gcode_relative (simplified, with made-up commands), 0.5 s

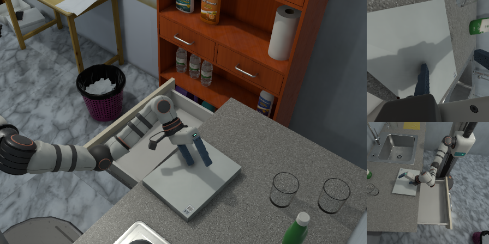R 466 -495 956, -10 -68 -73, -11 -72 69, 96. Camera -204 -977 2035, 54 42 -73, 63 -78 2

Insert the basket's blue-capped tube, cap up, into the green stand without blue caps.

G91 G1 X36.0 Y50.9 Z-0.1
